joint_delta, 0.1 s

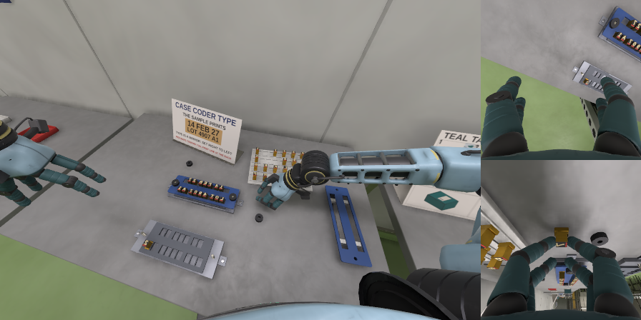R joints 103 67 -125 130 -99 40 85, 396 -142 36, 20 45 -87, -91 40 0, 13, tips 19 -13 132, 19 16 132, -19 14 131, -19 -15 131. L joints 123 80 -102 117 -75 106 -51, 382 340 236, 0 0 -100, 0 -100 0, 112, tips 19 66 131, 19 -66 131, -19 -66 131, -19 66 131. Torso joints 701. Base. Camera 131 -13 540, 66 -11 -74, -17 -99 0

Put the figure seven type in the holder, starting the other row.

R500500500500500500500499t500500500i500499499m500495500r500506500 B500500500
